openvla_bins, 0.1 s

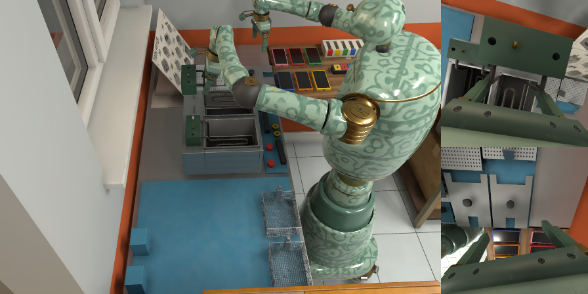R 179 -483 1806, 1 67 75, -30 -71 64, 110. L -57 -241 1480, -30 64 71, -4 -75 66, 88. Base. Camera 1226, -1 -66 -75

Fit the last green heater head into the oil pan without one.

128 128 128 128 128 128 255 129 128 135 128 128 128 179 128 128 128
